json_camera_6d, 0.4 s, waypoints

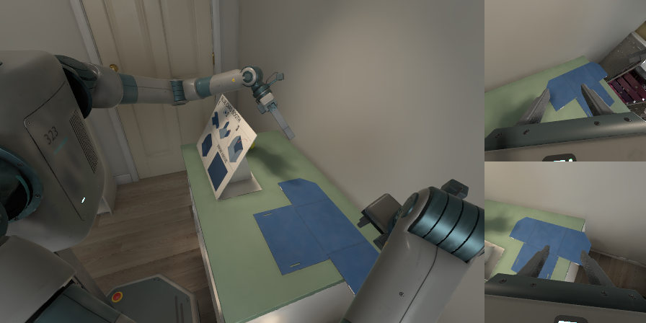R 308 177 499, 25 39 88, 52 72 -47, 80. L 180 -102 838, 56 82 8, -15 19 -97, 80. Base. Camera 1432, 2 -81 -59
{"right": {"position": [0.308, 0.177, 0.499], "rotation": [0.819, -0.574, 0.025, 0.517, 0.718, -0.466], "gripper": 0.080}, "left": {"position": [0.180, -0.102, 0.838], "rotation": [0.813, -0.536, -0.228, -0.145, 0.192, -0.971], "gripper": 0.080}, "base": [0.000, 0.000, 0.000]}

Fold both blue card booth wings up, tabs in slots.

{"right": {"position": [0.342, 0.239, 0.515], "rotation": [0.880, -0.465, 0.097, 0.395, 0.602, -0.694], "gripper": 0.080}, "left": {"position": [0.214, -0.003, 0.841], "rotation": [0.924, -0.382, -0.020, 0.199, 0.525, -0.828], "gripper": 0.080}, "base": [0.000, 0.000, 0.000]}
